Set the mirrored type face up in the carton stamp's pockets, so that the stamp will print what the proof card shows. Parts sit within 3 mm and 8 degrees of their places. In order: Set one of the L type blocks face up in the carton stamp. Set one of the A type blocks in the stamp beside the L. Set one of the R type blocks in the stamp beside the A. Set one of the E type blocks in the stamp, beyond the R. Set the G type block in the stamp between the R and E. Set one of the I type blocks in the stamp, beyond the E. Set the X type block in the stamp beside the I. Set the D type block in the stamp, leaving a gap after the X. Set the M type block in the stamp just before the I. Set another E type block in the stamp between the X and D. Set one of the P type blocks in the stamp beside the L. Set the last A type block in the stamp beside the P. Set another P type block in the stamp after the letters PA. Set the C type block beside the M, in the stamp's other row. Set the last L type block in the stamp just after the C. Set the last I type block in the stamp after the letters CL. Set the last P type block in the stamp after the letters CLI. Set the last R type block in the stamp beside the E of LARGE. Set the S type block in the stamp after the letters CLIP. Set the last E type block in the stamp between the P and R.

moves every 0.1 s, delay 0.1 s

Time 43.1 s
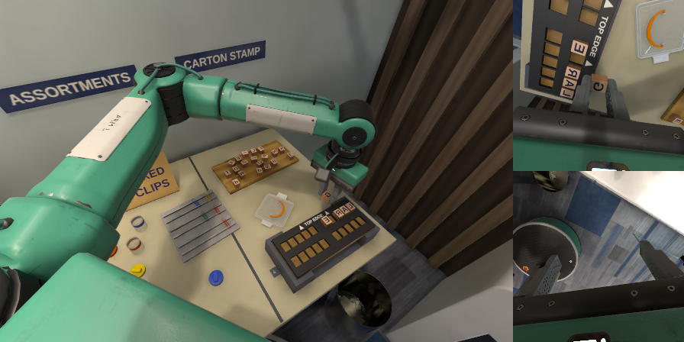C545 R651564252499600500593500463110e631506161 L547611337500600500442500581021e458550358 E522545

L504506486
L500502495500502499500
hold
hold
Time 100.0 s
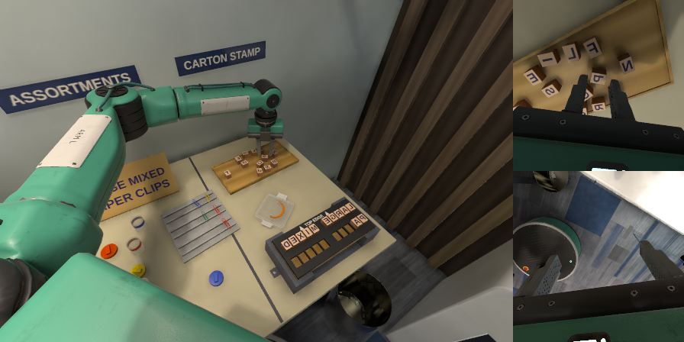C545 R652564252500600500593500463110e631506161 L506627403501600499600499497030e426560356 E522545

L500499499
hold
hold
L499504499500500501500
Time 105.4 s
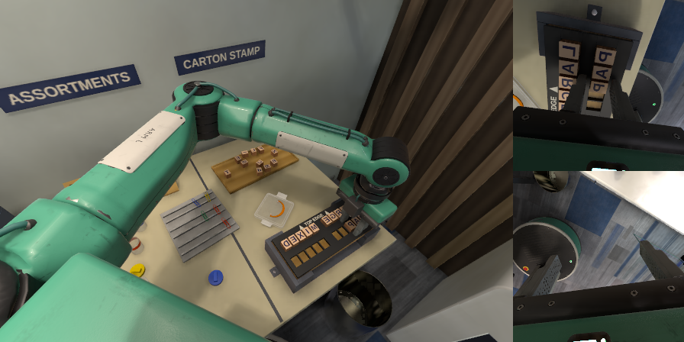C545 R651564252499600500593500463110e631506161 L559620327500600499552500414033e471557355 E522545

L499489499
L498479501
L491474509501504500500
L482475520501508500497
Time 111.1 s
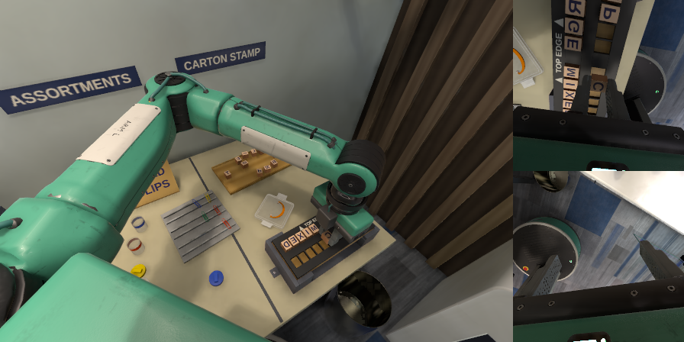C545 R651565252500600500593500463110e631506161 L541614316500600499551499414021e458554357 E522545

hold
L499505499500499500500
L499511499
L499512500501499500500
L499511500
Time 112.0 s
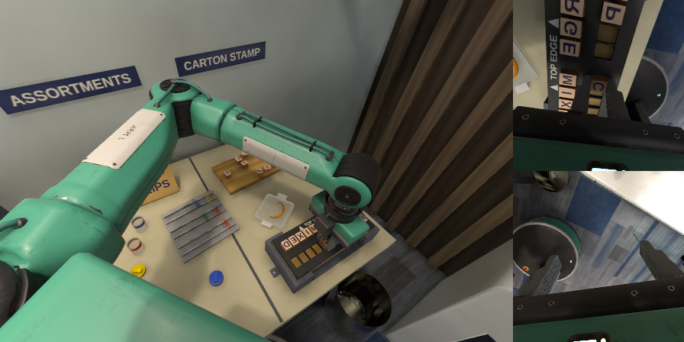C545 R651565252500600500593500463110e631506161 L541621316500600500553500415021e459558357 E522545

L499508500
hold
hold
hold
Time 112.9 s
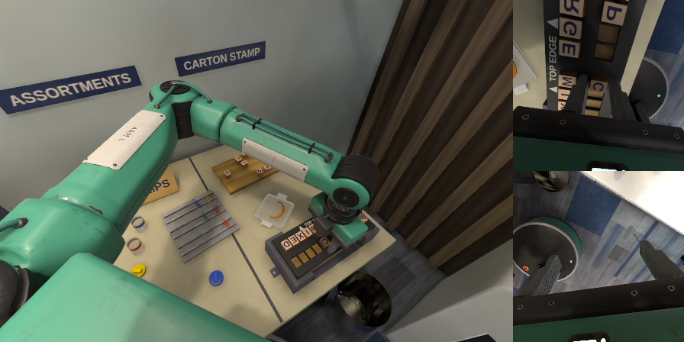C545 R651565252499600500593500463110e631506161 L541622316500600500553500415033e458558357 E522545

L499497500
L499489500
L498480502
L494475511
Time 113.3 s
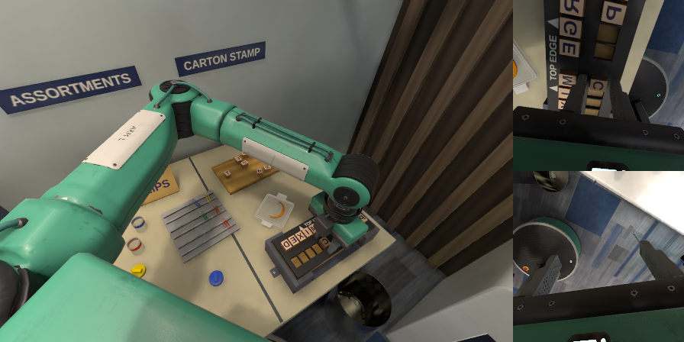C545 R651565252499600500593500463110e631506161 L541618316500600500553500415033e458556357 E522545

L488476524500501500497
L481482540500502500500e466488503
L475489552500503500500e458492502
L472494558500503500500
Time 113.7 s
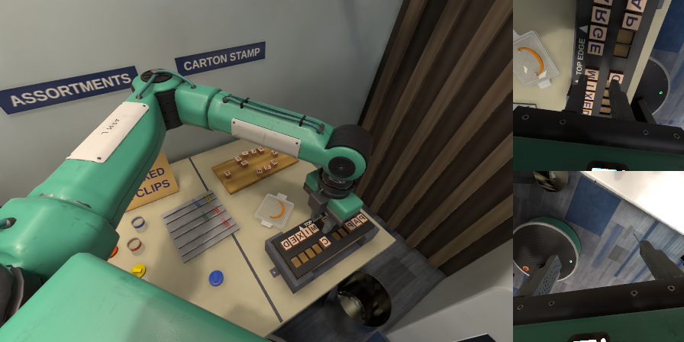C545 R651565252499600500593500463110e631506161 L535610329500600500551500414030e445551359 E522545

L472498559500503500500
L472501559500504500500
L472504559500504500500
L473505558501503500500e474501496
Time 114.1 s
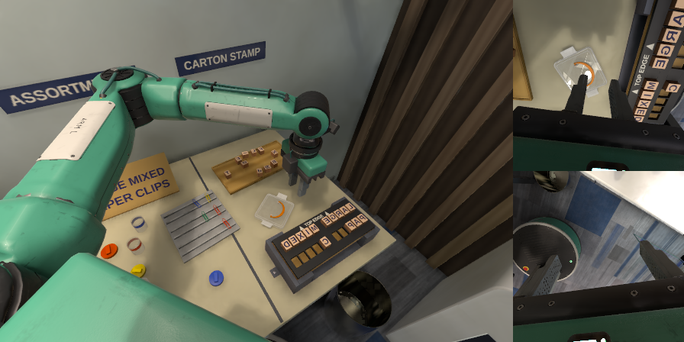C545 R651564252499600500593500463110e631506161 L523610354500600499546499411030e429553357 E522545

Re501499502 L473507558501503500500
L472508558501503500500
L472510558501504500500
L472514557501504500500
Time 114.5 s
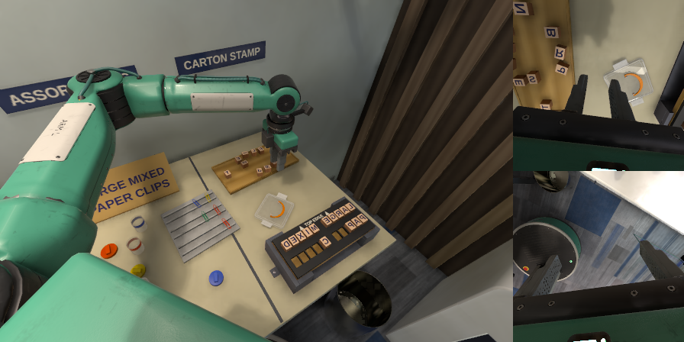C545 R652565252500600500593500463110e631506161 L512613378500600499542499409030e421554356 E522545

L474514557501503500500
L475518555500503500500
L477522550500503500500
L482524536501502500500
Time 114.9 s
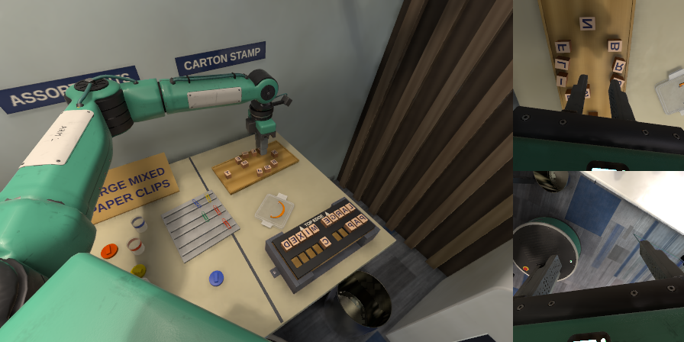C545 R652565252500600500593500463110e631506161 L500620402500600498537498407030e421558356 E522545

L489521522
L496513510501501500500
L499504502
hold
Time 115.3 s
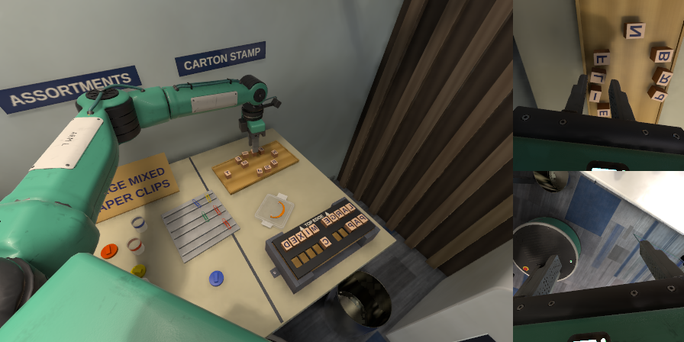C545 R652564252500600500593500463110e631506161 L496628411500600499535499406030e422561356 E522545

hold
hold
hold
L500505500
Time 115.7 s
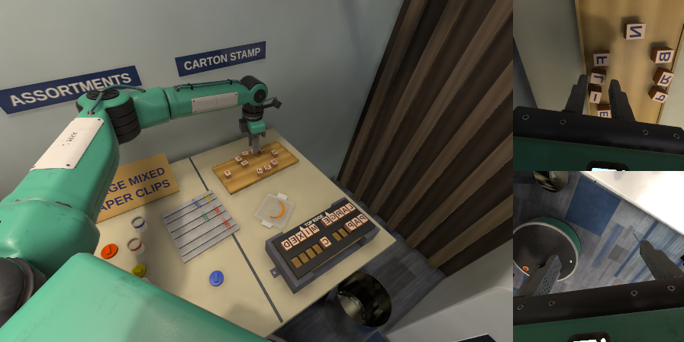C545 R652565252500600500593500463110e631506161 L496627410500600499535499407030e422561356 E522545

L500510500501499500500
L499511499e502503500
L499508499e502501500
L499505499
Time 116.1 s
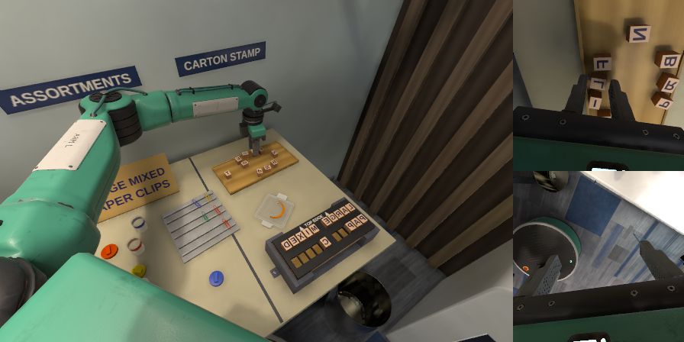C545 R652565252500600500593500463110e631506161 L496632411500600500536500407030e423563356 E522545

L500503499500500500470
hold
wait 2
L499498500
L499488500
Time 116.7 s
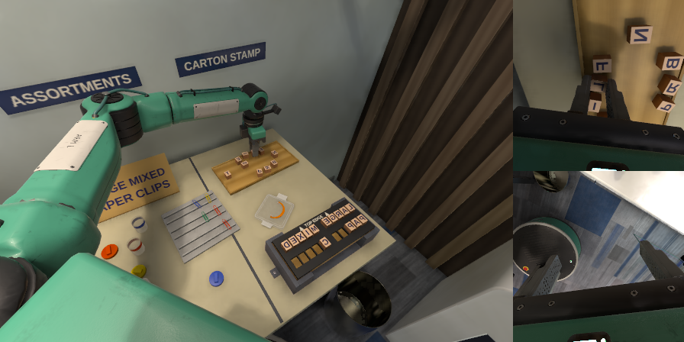C545 R652565252500600500593500463110e631506161 L497633410500600500536500407021e423563356 E522545

L500476498
L503469488
L508469476500499500500
L514473461500498500500e495485500
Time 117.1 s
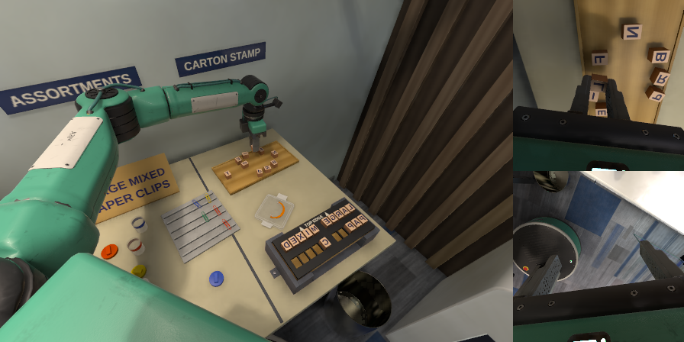C545 R652565252500600500593500463110e631506161 L498623407500600500536500407021e420559355 E522545

L520478449499498500500
L522483442499497500500
L523486440499497500500
L522490440499497500500
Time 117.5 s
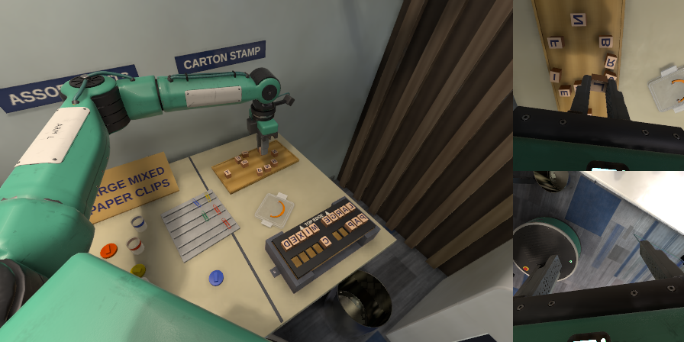C545 R652564252499600500593500463110e631506161 L506614387500600500540501408021e419554355 E522545

L523492439499497500500e513496503
L523493439499497500500e517496504
Re502500502 L523495439500497500500e521496504
L523497439500496499500e526497504
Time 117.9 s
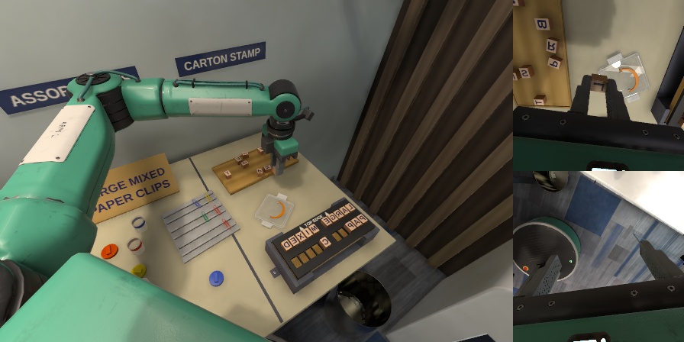C545 R652566252499600499593500463110e631507161 L517612361499600500544501410021e426553357 E522545

L523498440499496500500
L523497440499497500500
L522500440499497500500
L522502441499497499500
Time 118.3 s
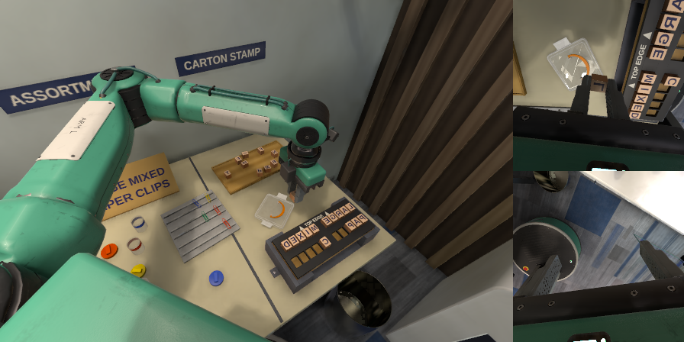C545 R652565252500600500593500463110e631506161 L527611336499600501549501413021e440552358 E522545

L521503445499497499500
L516506457
L510507469e525502498
L505505484
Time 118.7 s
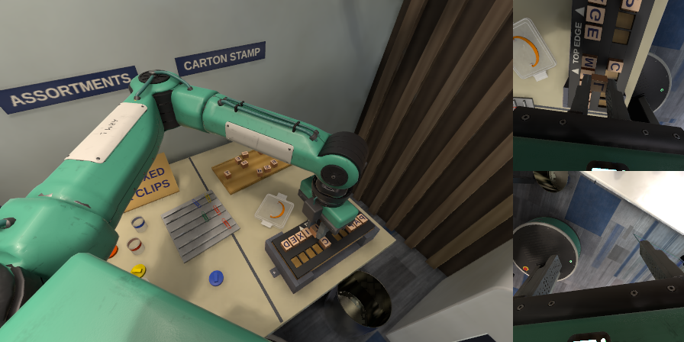C545 R651565252499600500593500463110e631506161 L536613316500600500551500414021e454553358 E522545

L501501495
hold
hold
hold
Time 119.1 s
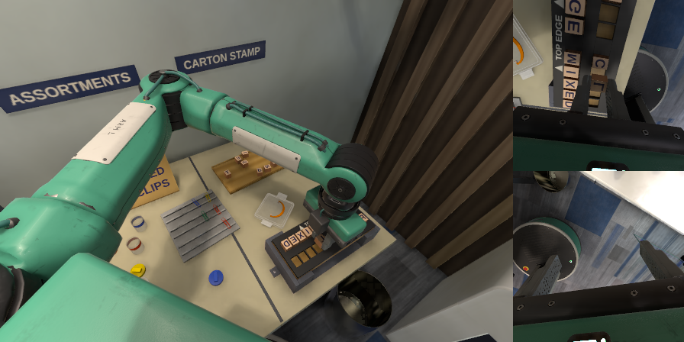C545 R651564252500600500593500463110e631506161 L537613313500600500551500414021e455553358 E522545

hold
L499505500500499500500
L499511500
L499513500
L499511500
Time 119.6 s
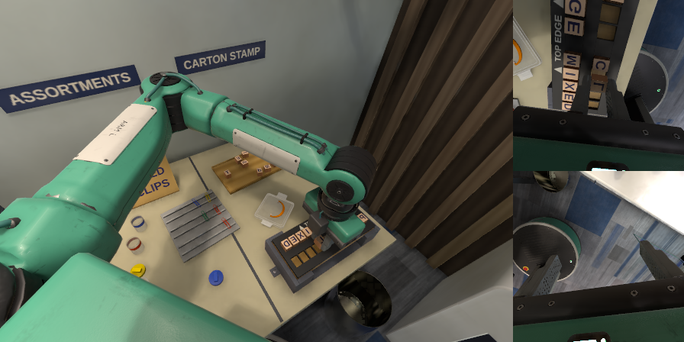C545 R651564252499600500593500463110e631506161 L537616313500600500552500415021e456555358 E522545

L499510499
L499510499
L499510500
L499510500
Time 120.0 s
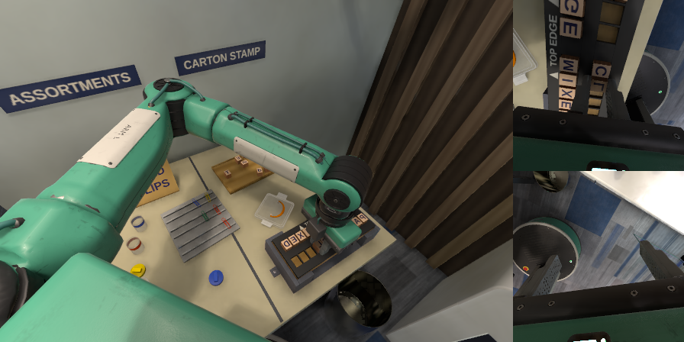C545 R651564252500600500593500463110e631506161 L537621313500600500552500415021e456558358 E522545

L499509500
hold
hold
hold
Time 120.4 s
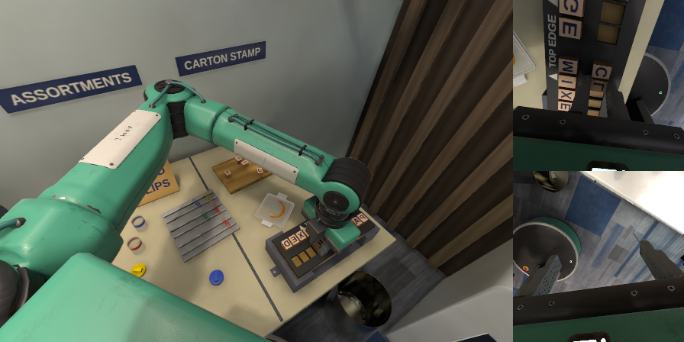C545 R652564252500600500593500463110e631506162 L537621314500600500552500415021e456558358 E522545

L499504500
L499500500500499500511
hold
L499499500500500500500
hold
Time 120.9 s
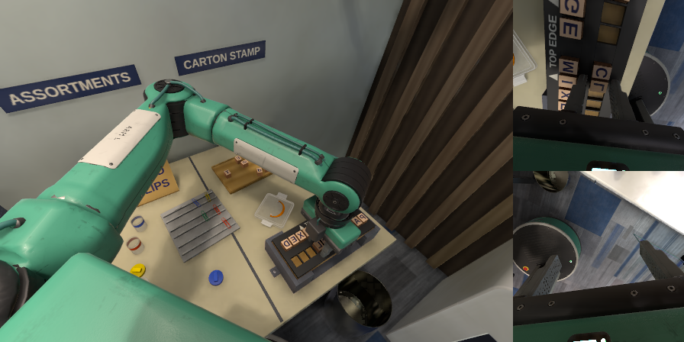C545 R651564252499600500593500463110e631506161 L537621314500600500553500415032e456558358 E522545

L499497499
L499489499
L498480502
L493475512500496500500
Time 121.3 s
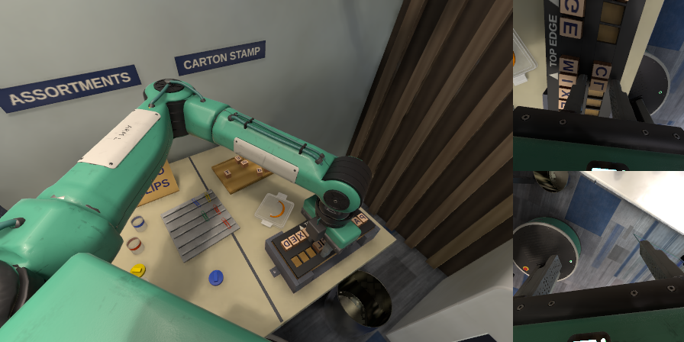C545 R651564252500600500593500463110e631506161 L537618313500600500552500415032e455555358 E522545

L487476524500492500497
L479482540500486500500e465487501
L473488552500480500500
L470494558500477500500
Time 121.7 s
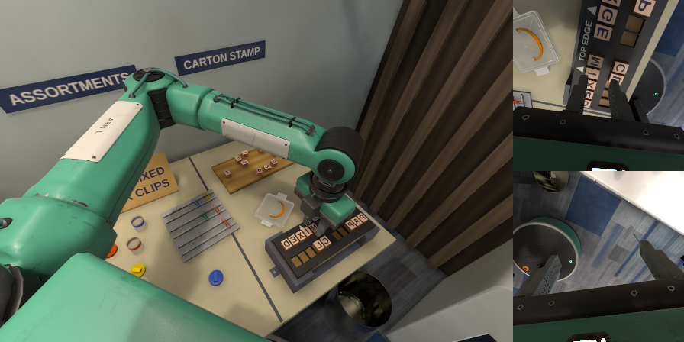C545 R651564252499600500593500463110e631506161 L530609326500600500565500424029e440550358 E522545

L470498558500476500500
L471502558501475500500
L471504558501475500500e467501495
Re502498502 L470505558500475501500e471501494
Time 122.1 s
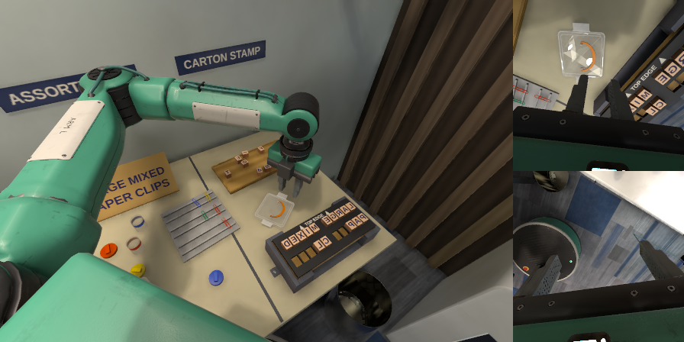C545 R652564252499600500593500463110e631505161 L518609351500600500587500452029e423551356 E522545

L470507558500475500500e475502494
L471510558501475500500
L471508558501475500500
L471512557500476500500
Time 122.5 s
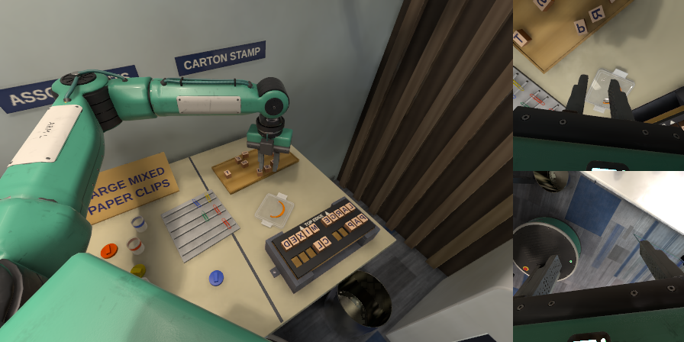C545 R652564252500600500593500463110e631506161 L505613376500600499599500487029e414554354 E522545

L471515556501476500500
L472519555501476500500e500508500
L475522550501479500500e504509501
L482523536501484500500e505509501
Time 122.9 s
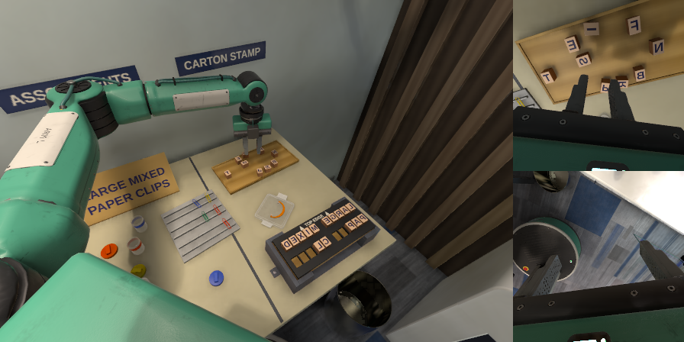C545 R652565252500600500593500463110e631506161 L493621399500600499598500522029e413558353 E522545

L489523521501490500500
L495513509
L499504503
hold
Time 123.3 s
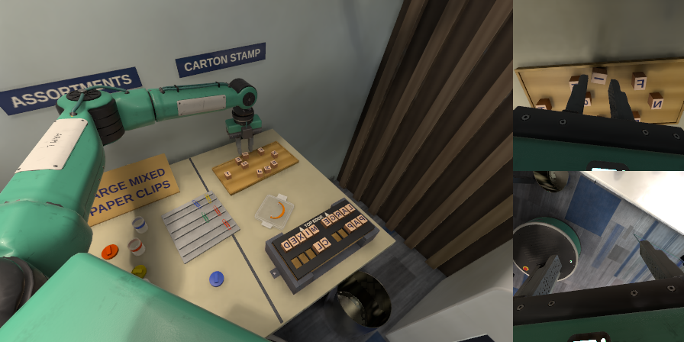C545 R652565252500600500593500463110e631507161 L489628407500600499594500534029e414561353 E522545

L500499499500500500500
L500500499
L500504499
L500509498
L500510498
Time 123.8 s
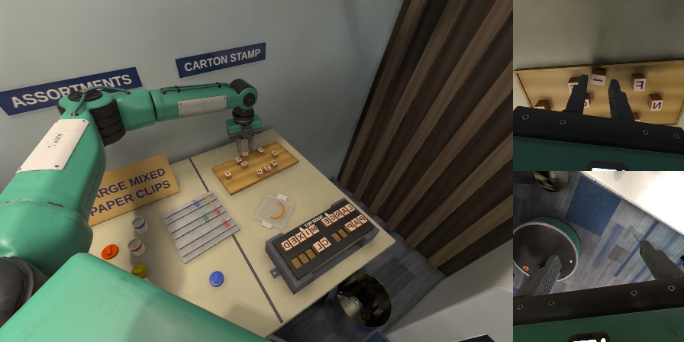C545 R652565252500600500593500463110e631507161 L489630407500600499594500534029e414562354 E522545

L500509499
L500506500
L499503500501500500471
hold
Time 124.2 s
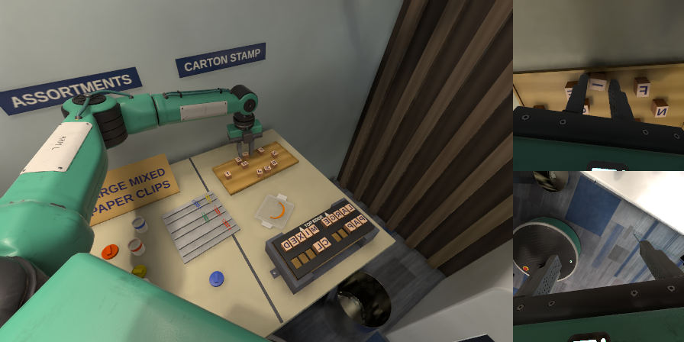C545 R652565252500600500593500463110e631507161 L489633407500600499594500534029e415563353 E522545

hold
hold
L500497499
L500487499
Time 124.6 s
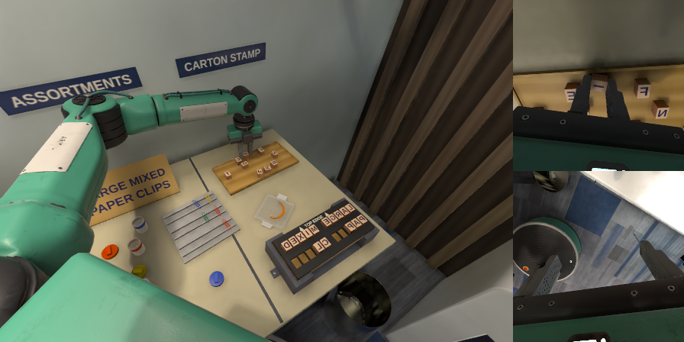C545 R652565252500600500593500463110e631507161 L489633407500600500594500534021e415563353 E522545

L500477499500501500500
L501474495500508500500
L504476487500518500500e499487501
L509478477500532500500
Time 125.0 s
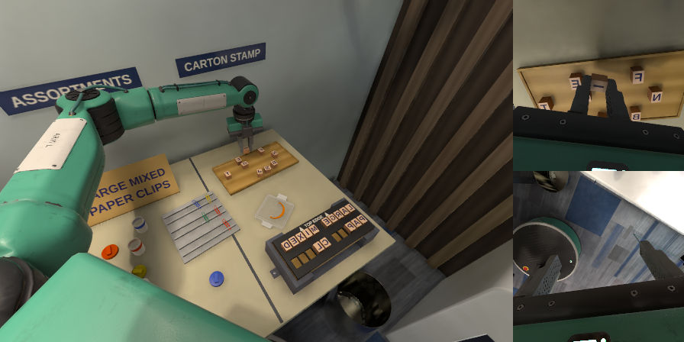C545 R652565252500600500593500463110e631506161 L490623405500600500598500522021e413558353 E522545

L512480468499543501500
L514484463499550501500
L516487461500552500500e499495500
L517490460500553500500e501493500
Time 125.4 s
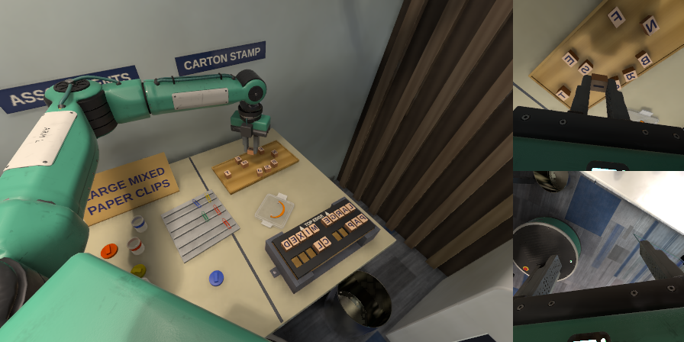C545 R652564252500600500593500463110e631506161 L497616391499600500589501454021e412555353 E522545

L517491459499553500500e503495501
L517493459499553500500e506498502
L517493459500553500500e506497502
L517494458500554500500e510497503
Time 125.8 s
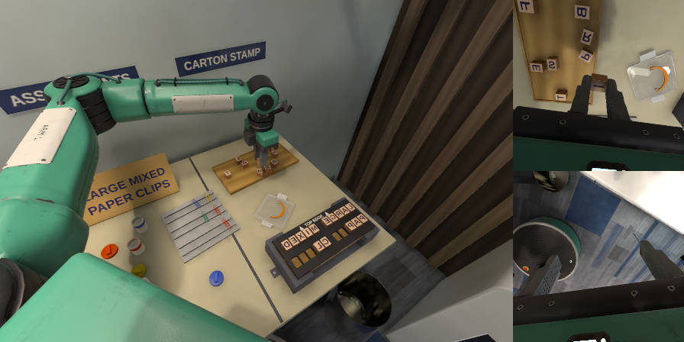C545 R652565252500600500593500463110e631506161 L504613374500600501531501405021e414553354 E522545

L517495458499554500500e513499504
Re501500502 L517495459499553500500e514499504
L516496459500553500500e516498504
L516497458500553500500e519499504
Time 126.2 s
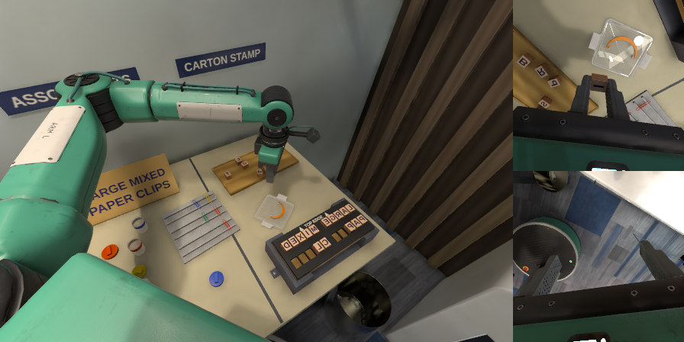C545 R652565252499600500593500463110e631506161 L512611356500600501454500411021e420552355 E522545

Re501499501 L516496459500553500500e520500504
L516498459500553500500e522502505
Re502497501 L517498459499554499500e525500504
L517501458499554500500e528500504
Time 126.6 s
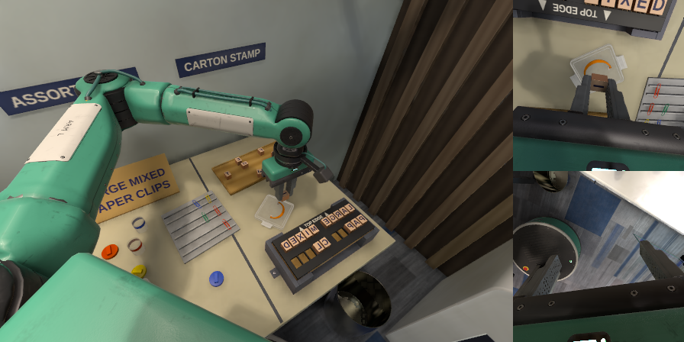C545 R652566252500600500593500463110e631507161 L520612339500600500405500470021e429553357 E522545

L517501459500553500500
L517499458500553499500
L515502459500553499500
L514503463500551500500
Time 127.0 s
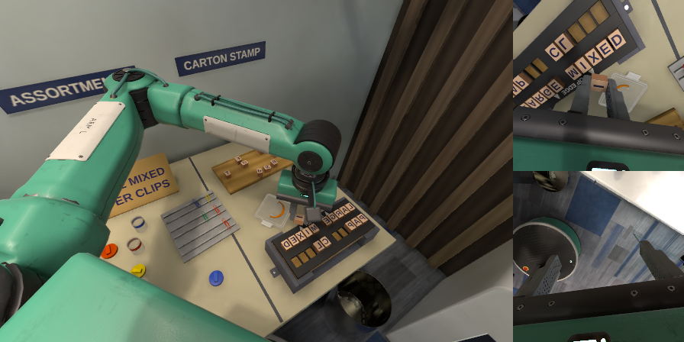C545 R651564252499600500593500463110e631506161 L527611322500600500411500546021e442553358 E522545

L513504468500547500500e531502499
L510505476499535500500e523502499
L506506484499521499500e514503499
L502504491500510499500
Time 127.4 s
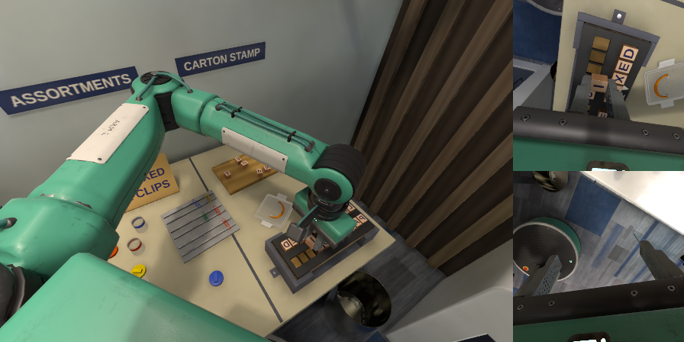C545 R651565252499600500593500463110e631506161 L532614311500600500446500584021e452554358 E522545

hold
hold
hold
Re500505502 L499505501500499500500
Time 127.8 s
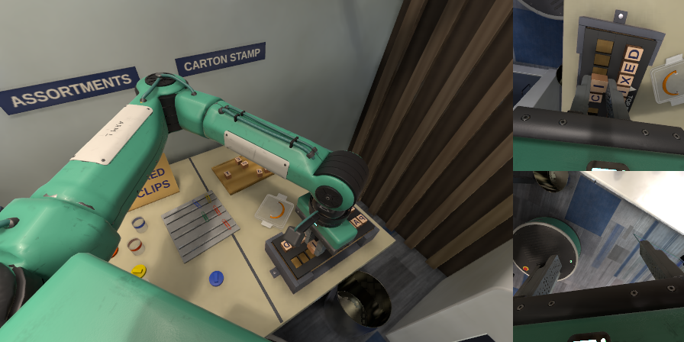C545 R651565252499600500593500463110e631506161 L532615310500600500448500586021e453554358 E522545

L499511501
L499512500500499501500
L499510500
L499511500500500500500
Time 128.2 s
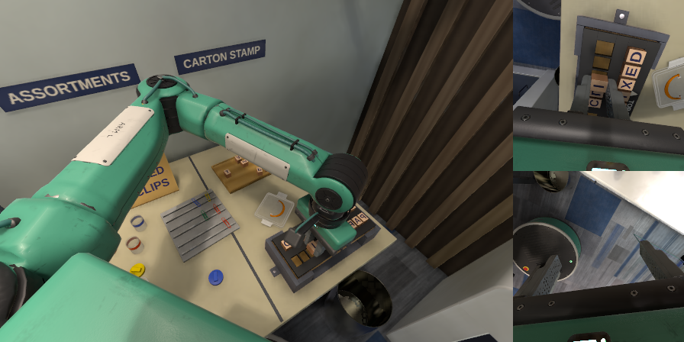C545 R651563252499600500593500463110e631506161 L532618311499600500447500585021e453556358 E522545

L499510500
L499510499
L499510499
L499508500
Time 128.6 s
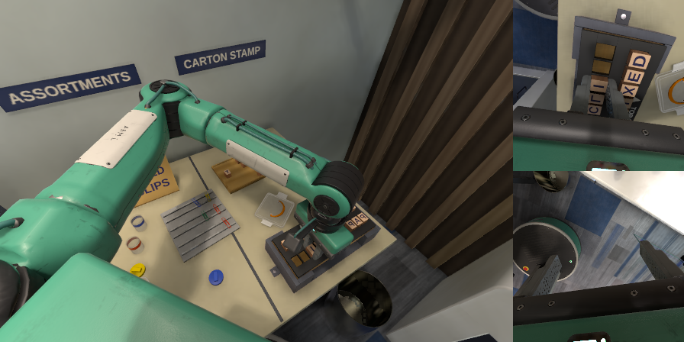C545 R652563252500600500593500463110e631506161 L533621311500600500448500585021e453558358 E522545

hold
hold
hold
L499504500
L499501499499500500512
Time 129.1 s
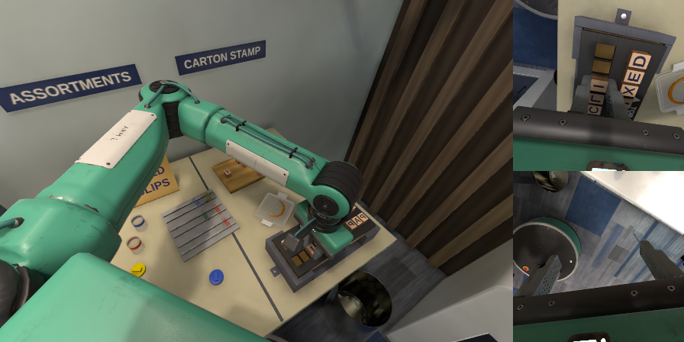C545 R652564252499600500593500463110e631506162 L533620311500600500448500585021e453558358 E522545

L499500499
L499499499500500500500
hold
L499497500
